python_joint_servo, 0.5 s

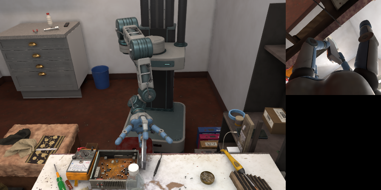R joints 53 -80 89 84 47 -78 39, 726 51 42, 95 31 -3, -2 14 99, 36, tips 0 -27 156, 103 0 153, 0 28 157, -107 0 152. Torso joints 483. Camera 1348 179 652, -83 -17 -52, -17 98 -4
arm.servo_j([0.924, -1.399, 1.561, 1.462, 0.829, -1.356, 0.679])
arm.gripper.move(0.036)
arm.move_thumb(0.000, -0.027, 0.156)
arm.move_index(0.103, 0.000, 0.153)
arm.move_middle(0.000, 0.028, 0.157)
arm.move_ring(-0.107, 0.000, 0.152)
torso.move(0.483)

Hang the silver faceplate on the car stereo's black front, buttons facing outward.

arm.servo_j([0.855, -1.439, 1.501, 1.543, 0.997, -1.229, 0.493])
arm.gripper.move(0.021)
arm.move_thumb(0.000, -0.005, 0.145)
arm.move_index(0.097, 0.000, 0.156)
arm.move_middle(0.000, -0.006, 0.137)
arm.move_ring(-0.102, 0.000, 0.154)
